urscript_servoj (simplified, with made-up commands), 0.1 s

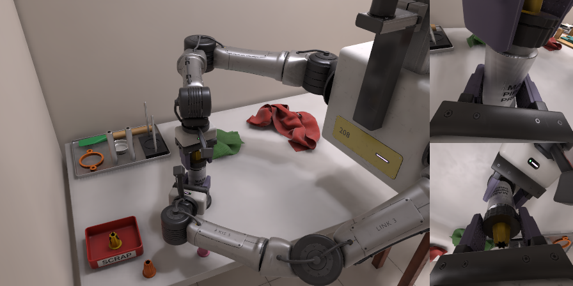R joints 92 51 -90 118 92 -91 158, 453 -216 160, 0 0 -100, 100 0 0, 53. L joints 56 -8 -66 51 -47 80 -91, 453 -218 79, -67 -74 -7, -74 67 0, 49. Torso joints 384. Base. Camera 756 454 742, -38 -72 -58, -88 47 1
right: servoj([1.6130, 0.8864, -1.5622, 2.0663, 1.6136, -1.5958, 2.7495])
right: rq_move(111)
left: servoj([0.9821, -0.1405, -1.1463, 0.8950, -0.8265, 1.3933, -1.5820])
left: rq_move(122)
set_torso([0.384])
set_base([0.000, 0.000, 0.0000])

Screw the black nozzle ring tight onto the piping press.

right: servoj([1.6087, 0.8887, -1.5596, 2.0620, 1.6153, -1.5888, 2.7660])
right: rq_move(141)
left: servoj([0.9811, -0.1400, -1.1458, 0.8966, -0.8263, 1.3925, -1.5820])
left: rq_move(150)
